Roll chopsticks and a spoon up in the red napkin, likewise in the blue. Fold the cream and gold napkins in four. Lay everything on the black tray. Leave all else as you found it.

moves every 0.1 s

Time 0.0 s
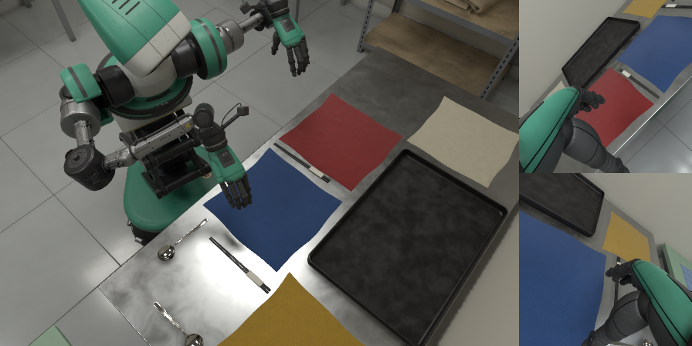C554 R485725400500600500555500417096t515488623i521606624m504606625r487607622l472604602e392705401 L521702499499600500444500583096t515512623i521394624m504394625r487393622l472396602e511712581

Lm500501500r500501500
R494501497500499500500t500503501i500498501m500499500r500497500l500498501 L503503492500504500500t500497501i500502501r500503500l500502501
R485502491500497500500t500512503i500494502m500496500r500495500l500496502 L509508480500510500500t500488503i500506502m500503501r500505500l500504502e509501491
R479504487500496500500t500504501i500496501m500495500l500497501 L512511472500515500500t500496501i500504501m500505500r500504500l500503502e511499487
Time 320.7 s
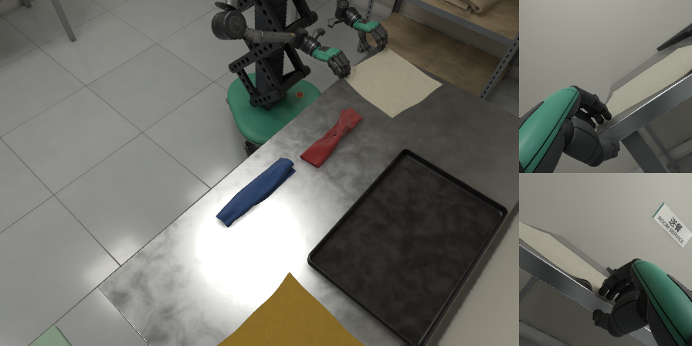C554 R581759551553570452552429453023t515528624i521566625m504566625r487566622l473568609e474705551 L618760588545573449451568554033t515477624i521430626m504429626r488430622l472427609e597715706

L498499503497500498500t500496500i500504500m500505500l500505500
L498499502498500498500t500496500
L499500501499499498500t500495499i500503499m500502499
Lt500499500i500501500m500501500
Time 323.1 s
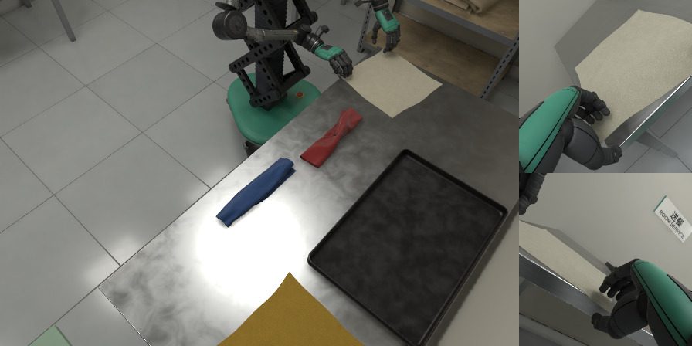C554 R582757550548573452552432448034t515523625i521571625m504571625r487572622l473574609e475705551 L623752585500600501445499583050t515486624i521420625m504421625r487420622l472417610e618702690

R500503499 L500501499
R500504501 L499504500
R500504501 L500506501
R500504500 L500506500
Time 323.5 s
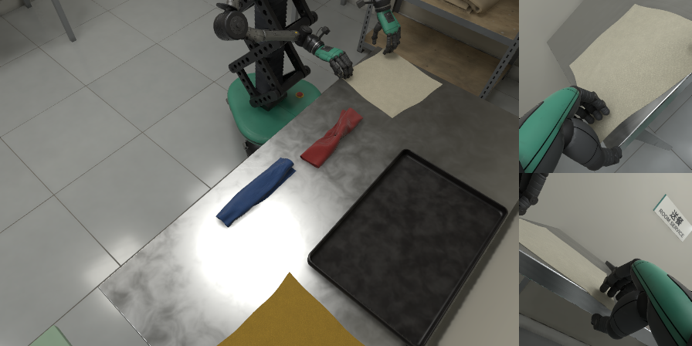C554 R582759550548573451552432448035t515522625i521572625m504572625r487573622l473574609e476706551 L623753584498600503445496583051t515486624i521420625m504420625r487419622l472417610e618702688

R500503500 L501505500
hold
L500501500
hold
hold
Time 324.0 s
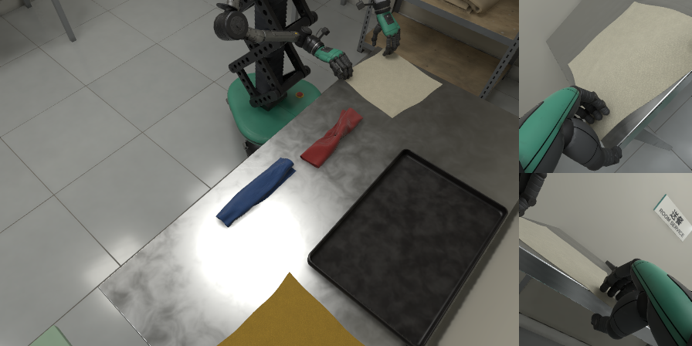C554 R582759550548573451552432448035t515522625i521572625m504572625r487573622l473574609e476706552 L623755584498600503445496583051t515486624i521420625m504420625r487419622l472417610e617703688

Rm501499500
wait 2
R499500501 L498499502500499500500
R499500501501498501500i501499500 L496499505500498500500
R498500501501497501500 L495500506500497500500
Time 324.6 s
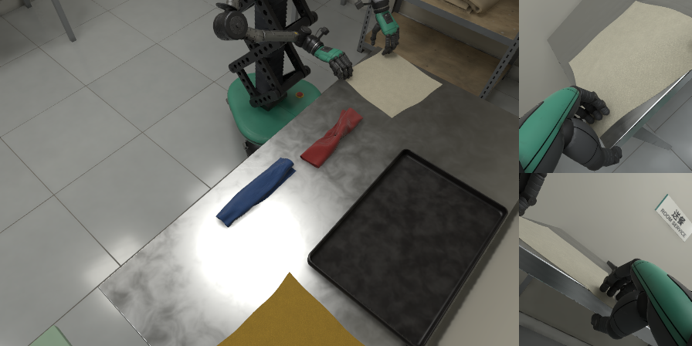C554 R582759550548574453553433449035t515522625i521572625m505572626r487573622l473574609e475706551 L622755586498600503443496582051t515486624i521420625m504420625r487419622l472417610e617703689

R498501501500497500500 L494500506500497500500
R499501502i500499500 L494500506500497500500
R499500502500498500500m499499500 L495500506501497500500
R498500502500497500500 L495500505500497500500
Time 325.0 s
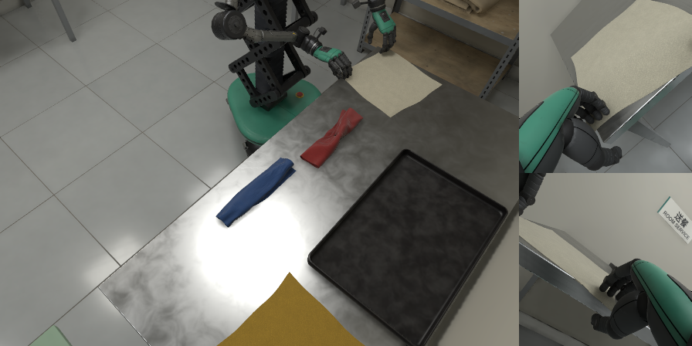C554 R582759551550574454555432451035t515522625i522572626m504573626r487573622l473574609e474705551 L619755588498600503440496580051t515486624i521420625m504420625r487419622l472417610e616704691

R498500501500497500500i499499500m499498499 L495500505500497500500
R499500501500497500500 L495499506500497500500
R499500502500497500500 L495499506500497500500
R499500502500497500500i500498500 L495500506500497500500
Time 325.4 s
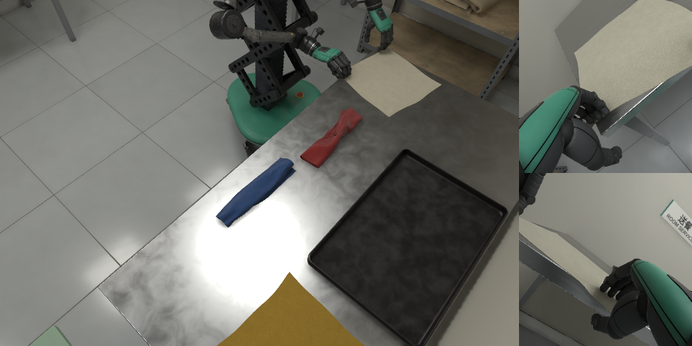C554 R581759552552573456557432454035t515522625i521572626m503572625r487573622l473574609e473704550 L617755591498600503436496577051t515486624i521420625m504420625r487419622l472417610e615704693

R499500502m501499500 L495500506501497500500
R498501501500498500500i500498499 L495500506501497500500
R498501501500497500500 L495500506500497500500
hold
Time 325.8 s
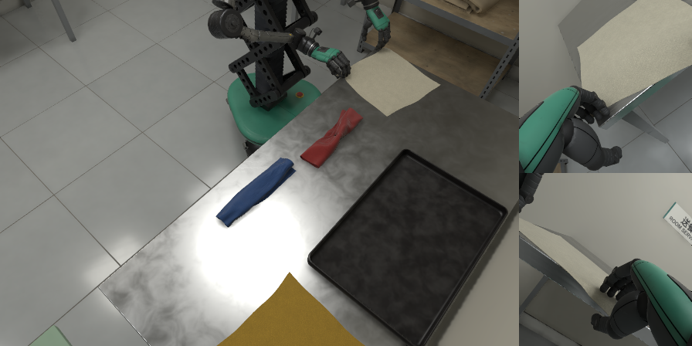C554 R581759552554573458558432456035t515522625i521572625m504572625r487573622l473574609e472703549 L615755593498600503433496574051t515486624i521420625m504420625r487419622l472417610e614705694

Ri500499500 L499500501
hold
Rm500499500
Rt500502500i500498500m500498500r500498500l500498500 L500499500t500502500i500499500m500498500r500499500l500499500
R500500500t500505499i500499500m500499500r500494500l500495500 L499494500
R501500500499500499500t500502500r500498500l500499500 L500489499500501500500i500498500r500498500l500499500
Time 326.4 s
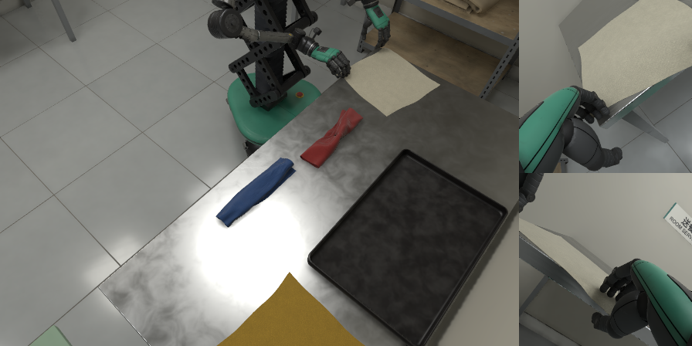C554 R581759552554573458558432456032t515525624i521571625m504572625r487569622l472571609e471703549 L615753593498600503433496574054t515488624i521419625m504418625r487418622l472416610e614705694

R501499500499500498500t500503500i500499500r500496500l500496500 L500489499t500502500i500498500m500498500l501498500
R501499500499500498500t501510498i500494499m500497499 L501491498500501500500i500498500r500498500
R501499499499500498500t500503500i500496500m500496500 L504494494500502500500t500503500i500498500m500498500r500498500l500498500
R501498499499500498500t500502500i500496500m500496500r500497500l500497500 L508497489500503500500i500498500
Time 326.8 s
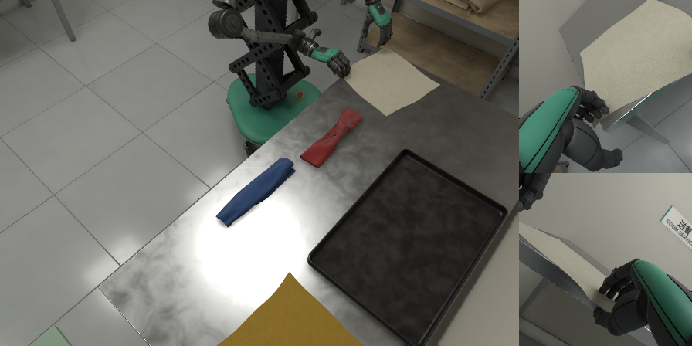C554 R581759552556571457556429457023t515530624i521568625m504568625r487566622l472568609e472703550 L616750591498600503435496576059t515490624i521417625m504416625r487416622l472413609e615704693

R500498500499500499500i500497501m500496501 L513499481500504500500t500503500i500497500m500497500r500497500l500498500
R499498500t500503500i500496500m500496500r500496500l500496500 L518500474500504500500i500498500m500498500
R499498500i500495500m500495500 L522500470500505500500t500503500i500497500m500497500r500497500l500498499e506496474
R499498500t500505499i500496499m500498499r500496500l500496500e501497497 L523499468500505500500e506494473
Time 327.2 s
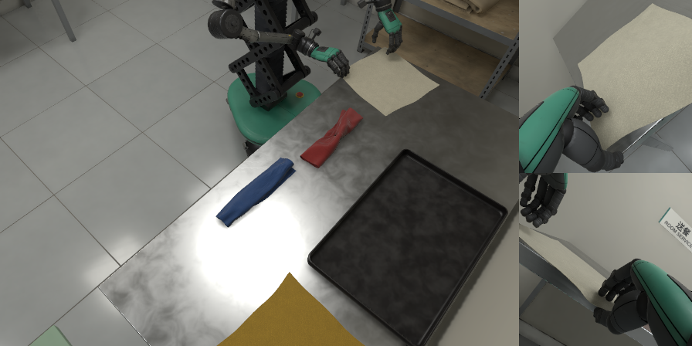C554 R581758552556570456556429458016t515532624i521564626m504563625r487562622l472564609e471703550 L624750580498600504440495580065t515493624i521413625m504414625r487413622l472412609e617703685

R500497501t501515495i500490497m500496498r500496500l500496500 L522499469499505500500t500503500i500497500m500497500r500497500l500497499
R500497501t502524490i500486495m500493497r500496500 L520499471499504500500l500498500
R499498501t502521491i499488496 L516500478500503500500t500503500i500497500m500497500r500497500l501498500
R499498500m500496499l500498500 L510500486l500498500
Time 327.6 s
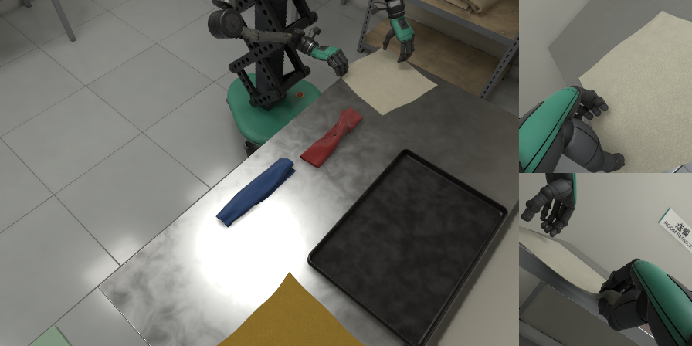C554 R581757552556570456556429458000t516546619i521557624m504558623r487558622l472560609e472702549 L632750569497600504444495583071t515496624i521410625m504410625r487410622l473408608e618701673

R499498500t502512495i499490497m500497500r500499500 L505502493499501499500
R499497501t502513494m500496499r500498500l500498500 L502504498
Ri500488496l500498500 L500507501
Rt502514494m500495499r500497500l500497500 L500509501
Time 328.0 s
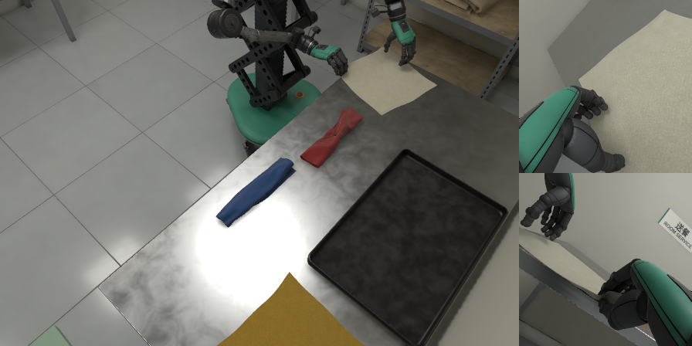C554 R580756553556570456556429458000t515547620i521557624m504557623r487556622l472558609e471702549 L633752568498600504445496583072t514497624i521409625m504410625r487409622l472407608e617701672

L500509500
Ri499487495 L500507500
Rt502515493i499486495m501495498r500498500l501499500
hold
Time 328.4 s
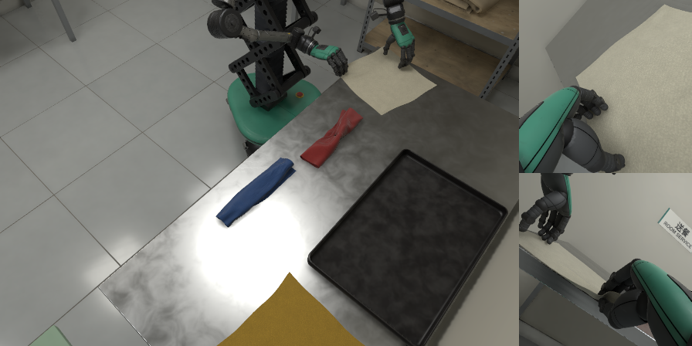C554 R580756553556570456556429458000t515547620i521557625m504556624r487553622l472555609e471702549 L633755568498600504445496583072t514497624i521409625m504410625r487409622l472407608e617702672

Rl500499500
Rt503516493m500495498
Rl500499500
Ri499485494r500499500
Rm500494497
Rt503516492i499484494l500499500
L499500502500498500500
L498500505500497500500
Rm500494498 L498500507500497500500
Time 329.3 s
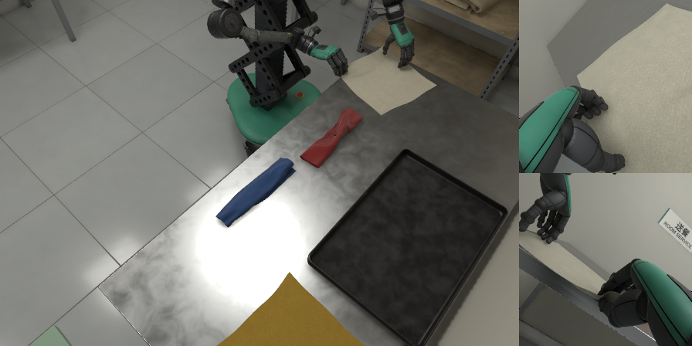C554 R580756553556570456556429458000t515547621i521557625m504556624r487552622l472553609e471702549 L633755569498600503443496582072t514497624i521409625m504410625r487409622l472407608e616703673

L498500507500496500500
Rt503517492 L497500507500496501500
Rm501494497r500499500 L497500507500496500500
Ri499484493l500499500 L497500507500496500500
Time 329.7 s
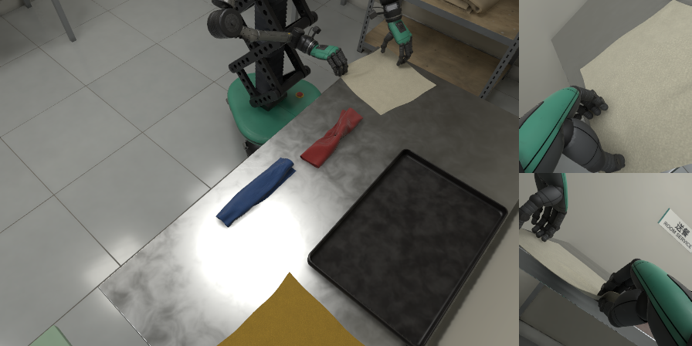C554 R580756553556570456556429458000t515547621i521557626m504555625r487551622l472553609e471702549 L632755572498600503438496579072t515497624i521409625m504410625r487409622l472407608e616704675

Ri499483493 L497500507500496500500
L498500507501496500500
L497499506501496500500
L497499506500497500500
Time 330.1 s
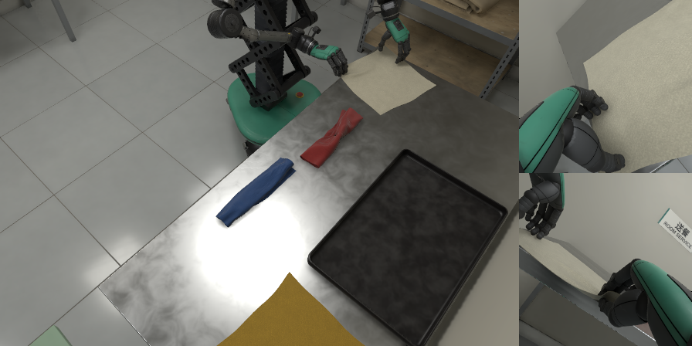C554 R580756553556570456556429458000t515548621i520557626m504555625r487551622l472552609e471702549 L630755575497600503434496575072t515497624i521409625m504410625r487409622l472407608e615704677

L497500506500497500500
L497500507500496500500
L497500506500496500500
L498500504
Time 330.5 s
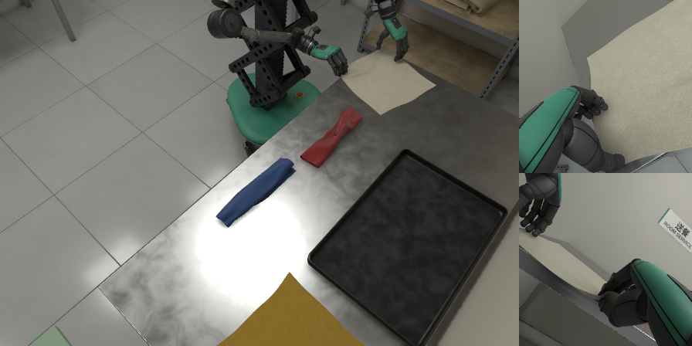C554 R580756553556570456556429458000t515548621i520557626m504555625r487551622l472552609e471702549 L629755577497600503430496571072t515497624i521409625m504410625r487409622l472407608e615705679

L499500501
hold
hold
L500496500499500500500l500501500
L499493501497501498500t500498500i500502500m500502500r500502500l500502501
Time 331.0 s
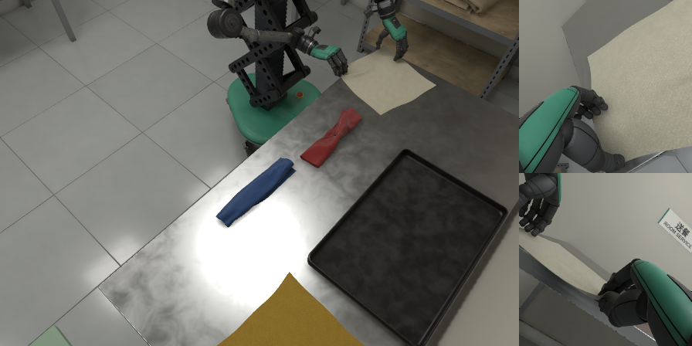C554 R580756553556570456556429458000t515548621i520557626m504555625r487551622l472552609e471702549 L629754578497600502430496571072t514497624i521409625m504410625r487409622l472408608e615705680

L496497505494502494500t501495500i500503500e502499516
L492504510490503491500t501498500i500502500m500502500r500501500l501502501
L490506511488504489500t500496500i500503500m500502500r500502500
L489506511487504489500t500489500i500506500m500504500r500503500l500503501
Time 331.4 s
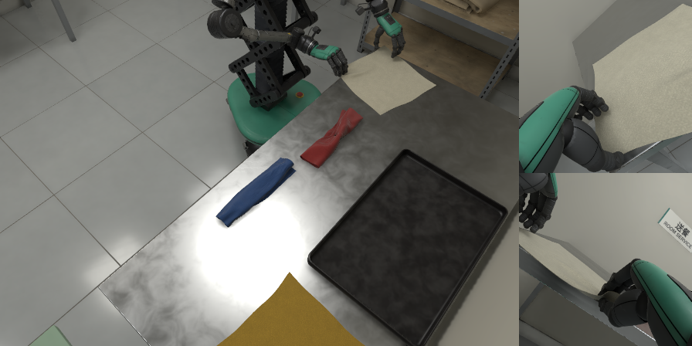C554 R580756553556570456556429458000t515548621i520557626m504555625r487551622l472552609e471702549 L627754580510599489434514573066t515493624i521412625m504412625r487411622l473410609e614706689

L490507510487503489500t500498500i500501500m500501500
L491511510487503489500t501493500i500505500m500504500r500503500l500503500
L492514509487504489500t501506500i499500500m500502500l500499499
L492517510487504490500i500501500m500503500r500503500l500502499
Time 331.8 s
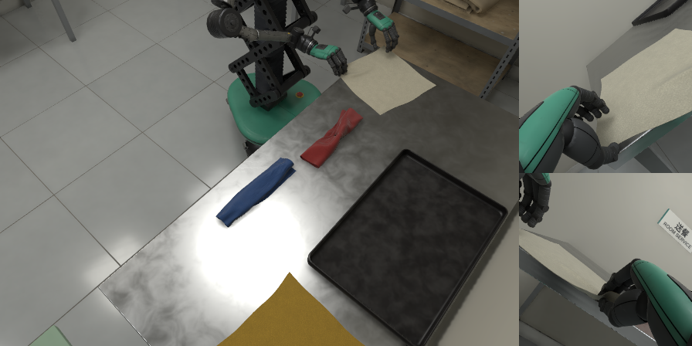C554 R580756553557570456556428458000t515548621i520557626m504555625r487551622l472552609e471702549 L622754584524592469443539572047t514479623i521417625m504416625r487415622l472413609e610708700

L493518509487503490500t502514502e482508520
L493519508488503490500t502520503e482509516
L495519504492502494500t502526503
L498521501t502533503
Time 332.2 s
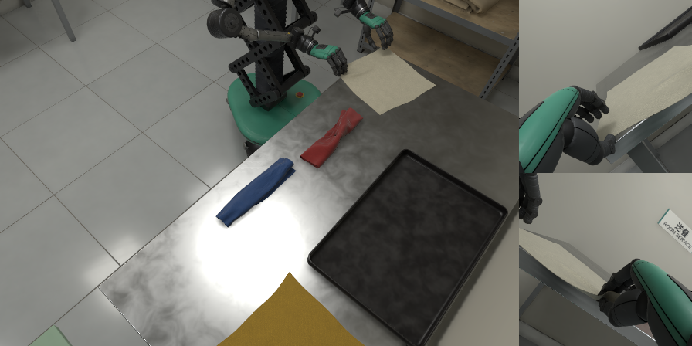C554 R580756553557570456556428458000t515548621i520557626m504555625r487551622l472552609e471702549 L619755586533582453453557567036t514468621i521417625m504417625r487417622l472415609e604710707

L500522499t503539502
L501524499t505544502
L501525498t506549501
L501526499t507550501i500503500m500502500r500502500l500502500
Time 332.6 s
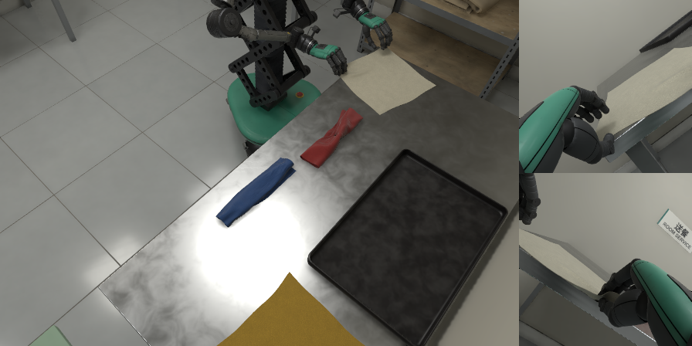C554 R580756553557570456555428458000t515548621i520557626m504555625r487551622l472552609e471702549 L619755586533581452453559566034t513466620i521417625m504417625r487417622l472415609e603710707

L501526499501499500500t508553499
L500526499500498500500t505537503m500502500r500502500l500503500
L502502497500500500500t503530503m501500500r500503500
L503501497t502526504m500499500r500502500
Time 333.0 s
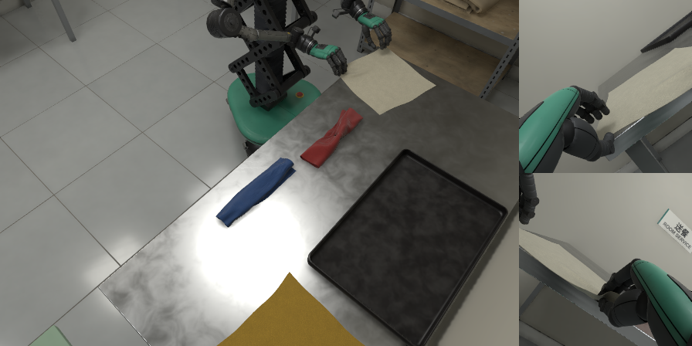C554 R580756553557570456556428458000t515548621i520557626m504555625r487551622l472552609e471702549 L619756587534580451453559565031t513465620i521419625m504419625r487419622l472418609e603711708

Lt501520503m500499500r500500499l500499500
Lt500512502m499500500r500498500
Lr500498500l500498500
R501501499 Lt500516502
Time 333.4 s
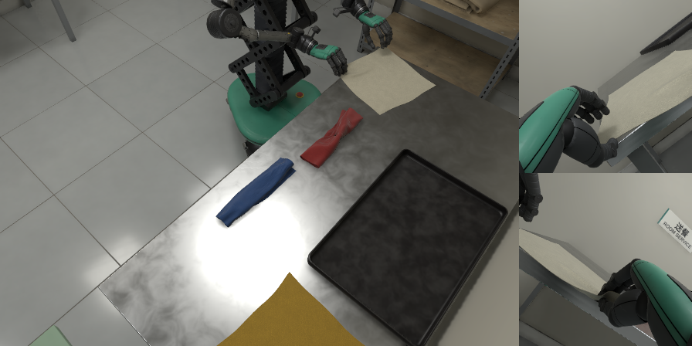C554 R580756553557570456556428458000t515548621i520557626m504555625r487551622l472552609e471702549 L619754586534580451454560566040t515474622i521419625m504418625r487419622l472417609e603710708

Lt500519502
Lt501522502
Lt501523502m501501500r500501500l500501500
L500508502t501528502i500498500m501499500r500499500l500499500
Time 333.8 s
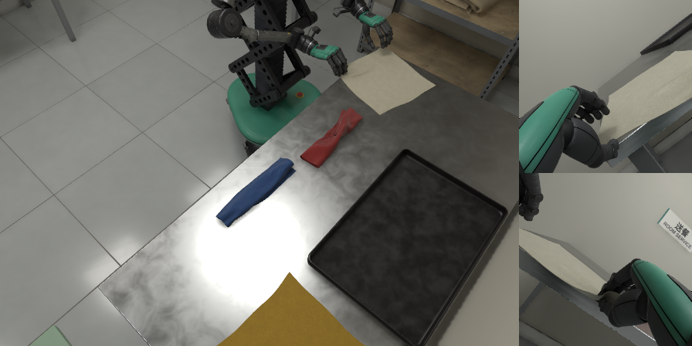C554 R580756553557570456556428458000t515548621i520557626m504555625r487551622l472552609e471702549 L619755586534581451454559566052t515487624i521419625m504419625r487419622l472417609e603710708

L498508505501499501500t500525502i500501500m500501500r500501500l500501500
L497500505t499500500i500498500m500498500r500498500l500498500
L497500505501499500500t499500500r500498500
L498501503t500491501i500503500m500501500
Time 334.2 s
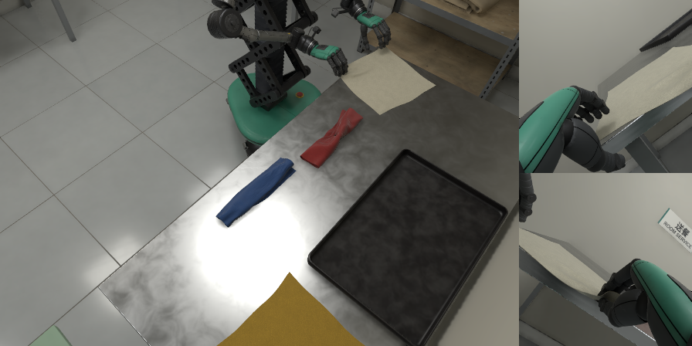C554 R580756553556570456556429458000t515548621i520558626m504555625r487551622l472552609e471702549 L618756588534581453453558566065t515497625i521418625m504417625r487417622l472415609e602710709

L500503500502500501500t500498500i500498500m500498500r500498500l500499500
L502506498502500502500
L502508498502500502500t500500499l500499500
L502509498502500501500t500498499
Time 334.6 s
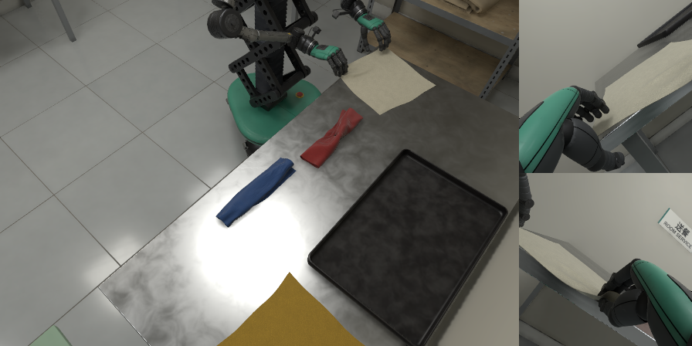C554 R580756552556570456556429458000t515548621i520558626m504555625r487551622l472552609e471702549 L618759588532583455451555568063t515494625i521416625m504416625r487415622l472413609e602711709

L502508498502500501500t500499500
L502507498t500498500
L502507498t500498500
L502508498
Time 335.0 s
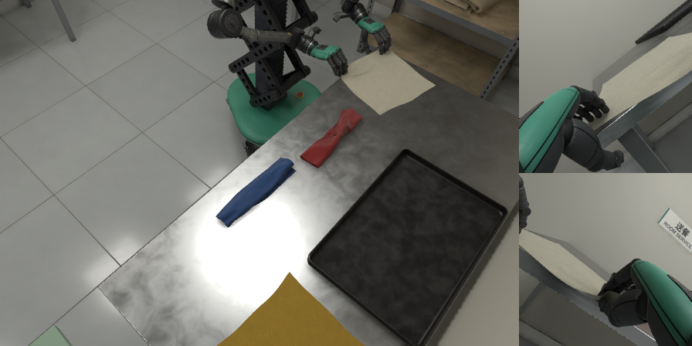C554 R580756553556570456556429458000t515548621i520558626m504555625r487551622l472552609e471702549 L619762587532584456451554568061t515492624i521416625m504415625r487415622l472413609e602712707

L502507498
L502508499
L502508499
Lm500504501
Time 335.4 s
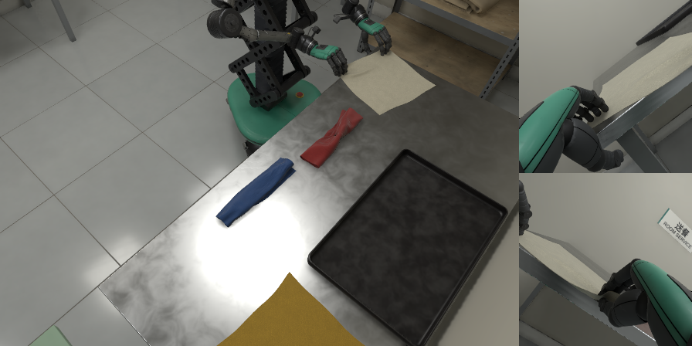C554 R580756553557570456556428458000t515548621i520558626m504555625r487551622l472552609e471702549 L620762586532583455452556568063t515491624i521413625m504412625r487415622l472413609e601712706

Li500503500m500505501
Li500504500m500506500
Lm500507500
Li500504500m500508500
Li500505500
Lm500509500
hold
Li500505501m500510500
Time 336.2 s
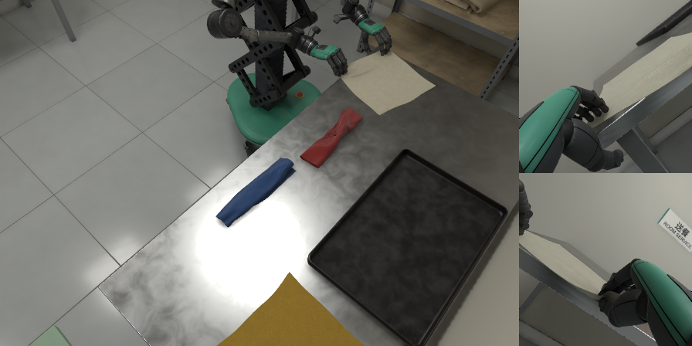C554 R580756553557570456556428458000t515548621i520558626m504555625r487551622l472552609e471702549 L620762586533583454452556568062t515491624i521414625m504413625r487415622l472413609e601713706

L500505501e504498498
L500501500t500498500m500505500r500502500l501502500
L499501500501499501500t500495500i500503500m500502500r500504500l501504500
L498502502500499500500t500490499i500504499m500502499r500504500
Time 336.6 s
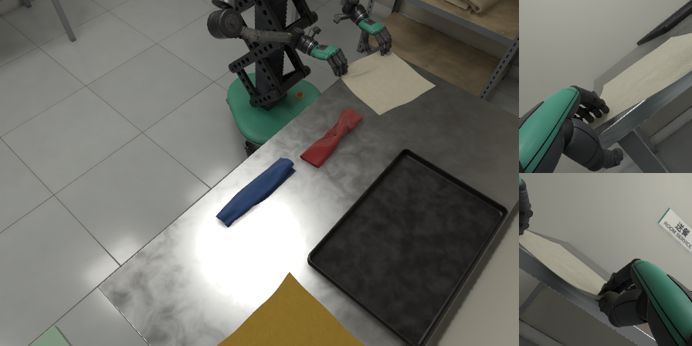C554 R580757553556570456556429458000t515548621i520558626m504555625r487551622l472552609e471702549 L620762586533583455451556567057t515488624i521416626m504415625r487418622l473416609e602712706

L497501503499499500500t500499500i500500499m500501500r500501500
L497501502498498499500t500499500i500505500m500505500r500502500l500502500
L498501501498498499500r500502500
L498500502498498499500t500497500i500505500m500505500r500504500l500503500
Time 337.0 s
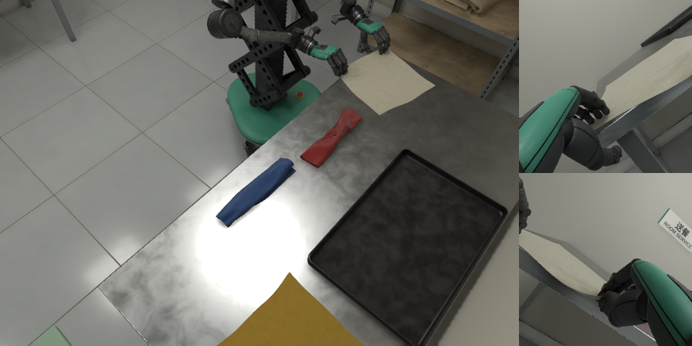C554 R580756553556570456556429458000t515548621i520558626m504555625r487551622l472552609e471702549 L619761586535581453451559564052t515485624i521419625m504418625r487420622l473419609e600713706

L498501503498499498500i500505500m500505500l500503500
L498501502498499498500t500496500i500505500m500505500r500504500l500504500
L498500502498498499500i500505500m500505500
L497500502498498499500t500497500i500505500m500505500r500504500l500503500
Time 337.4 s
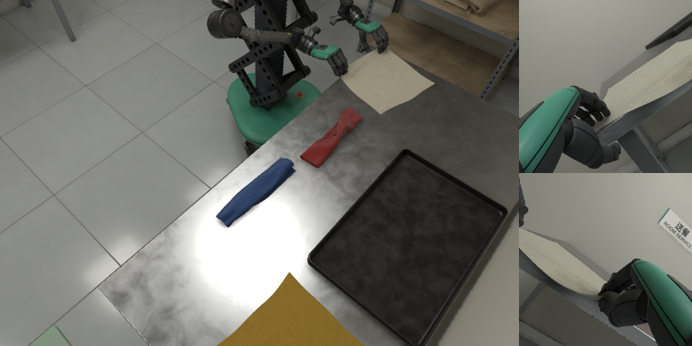C554 R580756553556570456556429458000t515548621i520558626m504555625r487551622l472552609e471702549 L618761587538578451451562561043t515481624i521424626m504422626r487425622l473423609e598714707

L497500502498498498500t500497500i500505500m500505500l500503500
L498500502498498498500t500499500i500502500m500501500r500504500l500504500
L498501502t500491499i500506499m500503499r500504500l500504500
L498500502498499499500t500498500i500505500m500504500r500504500l500504500
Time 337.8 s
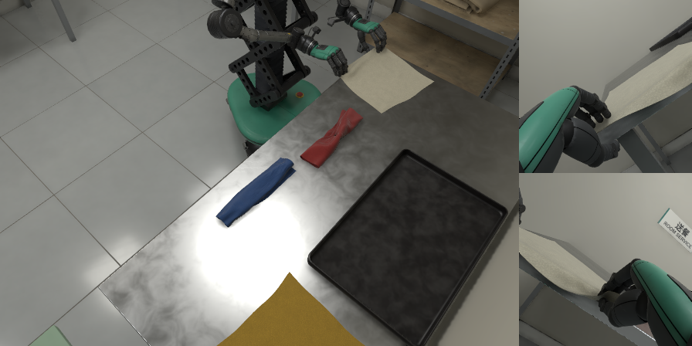C554 R580756553556570456556429458000t515548621i520558626m504555625r487551622l472552609e471702549 L617761588541576450451565558034t515476624i521427625m504426625r487429622l473428609e596715707

L498500502498498498500t500497500i500505500m500505500
L498500503498498498500t500498501i500505500m500505500r500503500l500503500
L498500502498498498500i500505500m500506500r500503500
L498500502498498498500t500497500m500506500
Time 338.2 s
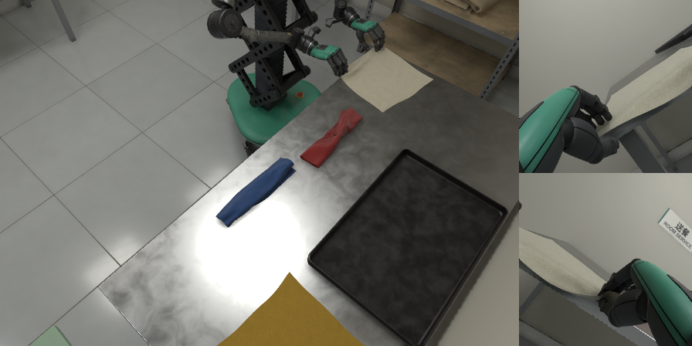C554 R580756553556570456556429458000t515548621i520558626m504555625r487551622l472552609e471702549 L616760589545573448452569555027t516474625i521432626m504431626r487433622l473431609e595716708

Lt500493498i500506499m500503499r500505500l500505500
Lt499499499i500502499m500503499r500500499l500501500
Lt499501500i500502499m500503499r500499500
Lm500503500r500498500
Lt500501501i499502500
Lr500502500l500501500
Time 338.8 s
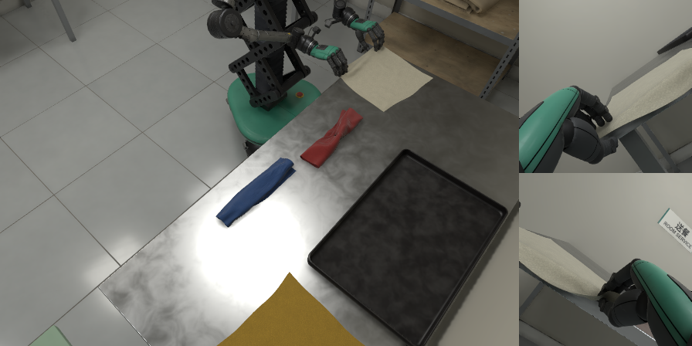C554 R580756553556570456556429458000t515548621i520558626m504555625r487551622l472552609e471702549 L616760589546572448452569554024t515472624i521434625m504432626r487434622l472432609e594716708

L500501501t500498500i500501500m500502499r500505500l500504500
L500500501t501490498i500505499m500504499r500505500l500505500
L499499501t500496500i500504500m500505500r500502500l500502500
L499499501t500497500i500505500m500505500r500503500l500502500
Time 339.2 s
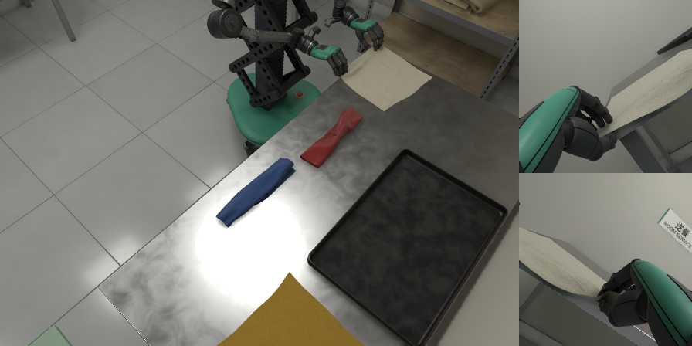C554 R580756553556570456556429458000t515548621i520558626m504555625r487551622l472552609e471702549 L616759589546572448452569554016t515466624i521436625m504435626r487438622l472436609e594716708

L499499501t500499501i500505500m500505500l500502500
L499498501t500497499i500503499m500503499r500504500l500504500
L499498501t501486495i500508497m500505498r500504500l500504500
L499498501t502476490i499513495m500508497r500504500l500504500
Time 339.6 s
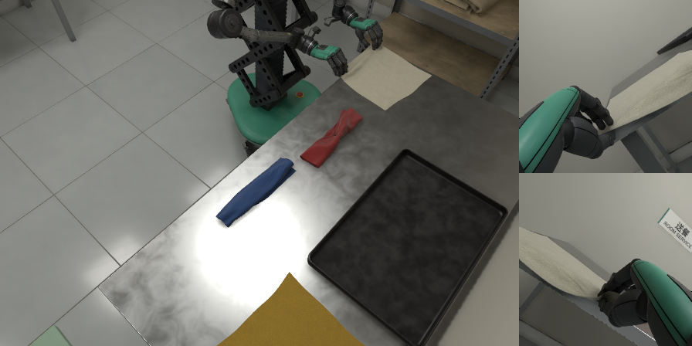C554 R580756553556570456556429458000t515548621i520557626m504555625r487551622l472552609e471702549 L615759590546572448452569554001t516458621i521442624m504440624r487443622l472441609e594716708

L500498501t503477490i499513495m500507497
L500498501t502484493
hold
L500499500i500513496m500504499r500501500l500501500
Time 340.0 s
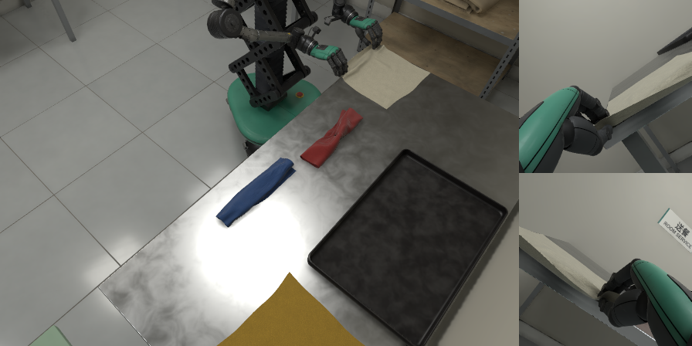C554 R580756553556570456556429458000t515548621i520557626m504555625r487551622l472552609e471702549 L615758590546572448452569554000t516453620i520442624m504443623r487444622l472443609e594716709

Lt502485493
Lr500502500l500501500
Lt502484493i499514495m500505499l500502500
Lt502484492r500502500
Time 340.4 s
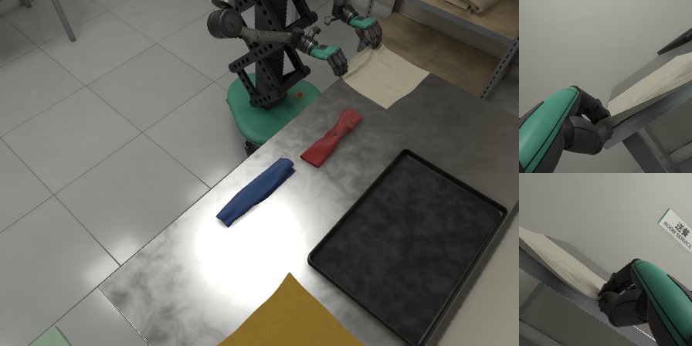C554 R580756553556570456556429458000t515548621i520558626m504555625r487551622l472552609e471702549 L615758590546572448452569554000t516453621i522443625m504445624r487446622l472444609e594716709

hold
Lt502483492i498515494m501505498r500502500l501501500
hold
Ll500501500
Lt503483491i500516494m500506498
Ll500501500
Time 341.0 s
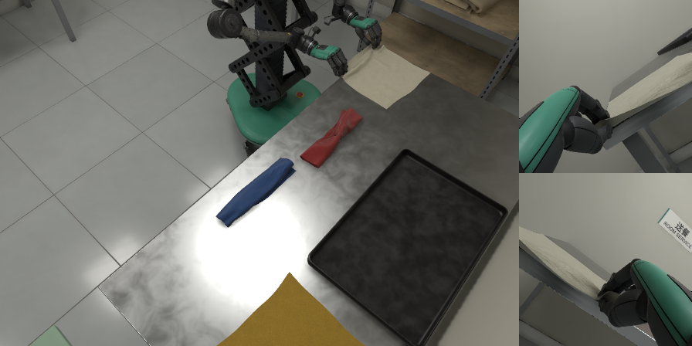C554 R580756553556570456556429458000t515548621i520557626m504555625r487551622l472552609e471702549 L615758590546572448452569554000t515453621i520442625m504445624r487448622l472446609e594716709

R500496500501500501500 L500496501501500501500t503482491
R500490501502499502500 L500490502502500502500r500502499
R501486501503499503500 L500485502502500502500i498516494l500501500
R501485501503499504500 L500484503503500503500
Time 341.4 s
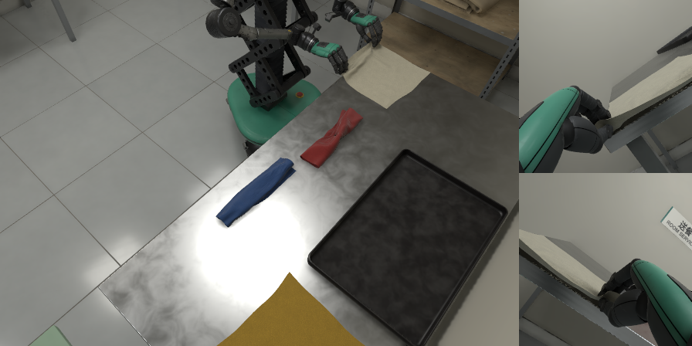C554 R580753553555573459558431456000t515548621i520558626m504555625r487551622l472552609e470700547 L615754591544574450451567556000t516453621i522443626m504446624r487449621l472447609e595715710

R501485502503499504500 L500484503503500503500e510492503
R500485502503500503500 L500484502503501503500t503481491i499516493m501505497e510492502
R501485502503500503500 L500484502503501503500e508494502
R501485501503500504500 L501484502504500503500m500506497
